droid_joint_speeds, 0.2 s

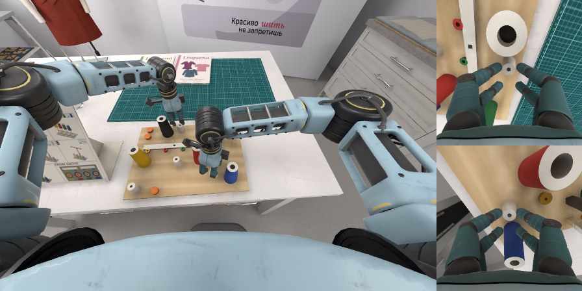R joints 84 16 -95 111 -98 86 -66, 341 22 84, 0 0 -100, 95 -32 0, 21, tips 19 -19 131, 19 19 131, -19 19 131, -19 -19 131. L joints 100 29 -117 74 -74 71 53, 564 179 84, 0 0 -100, 97 22 0, 22, tips 19 19 131, 19 -19 131, -19 -19 131, -19 19 131. Torso joints 726. Base. Head 0 57. Camera 124 1 562, 54 0 -84, 0 -100 0

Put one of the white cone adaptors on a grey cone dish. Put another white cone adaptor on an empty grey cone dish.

[-0.11, 0.06, -0.14, 0.01, -0.21, -0.16, -0.06, 0.81, 0.000, 0.000, 0.000, 0.000, 0.000, 0.000, 0.000, 0.000, 0.000, 0.000, 0.000, 0.000, -0.15, -0.05, -0.04, -0.06, -0.06, -0.14, 0.01, 0.80, 0.000, 0.000, 0.000, 0.000, 0.000, 0.000, 0.000, 0.000, 0.000, 0.000, 0.000, 0.000, 0.000, 0.000, 0.000, 0.00, 0.00, 0.00]
